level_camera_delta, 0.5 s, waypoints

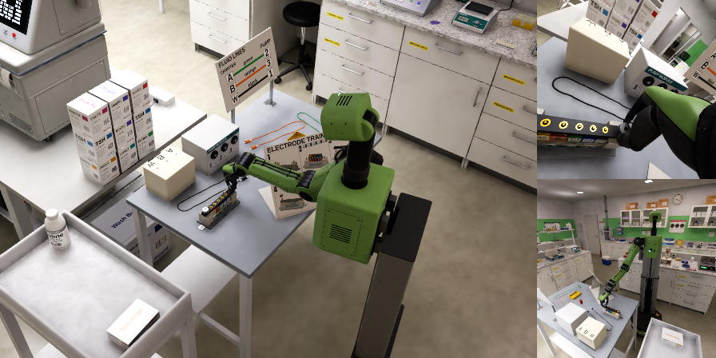R -99 1618 1692, 0 100 0, -51 0 86, 10, tips 15 28 124, 15 63 125, 6 44 68, -10 40 60. Base. Camera 2586, 2 68 73, 100 -3 0

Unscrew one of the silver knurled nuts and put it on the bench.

R500484500501500500490t501512497i501489497m500501495r500502496 B500500500
